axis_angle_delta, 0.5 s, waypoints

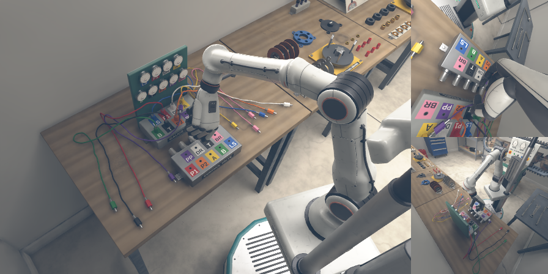R 507 369 106, 33 45 -83, -92 -4 -39, 15, tips 24 41 155, 25 93 157, 9 62 106, -14 57 94, -30 56 84. Base. Camera -175 574 1059, 54 -21 -82, -30 -95 5

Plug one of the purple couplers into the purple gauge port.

position: 3.6 3.9 -1.6; rotation: -0.84 -0.05 0.55 28.8; gripper: 1.5; thumb: 0.0 0.0 0.0; index: 0.0 0.0 0.0; middle: 0.0 0.0 0.0; ring: 0.0 0.0 0.0; little: 0.1 0.0 0.0
base: 0.0 0.0 0.0
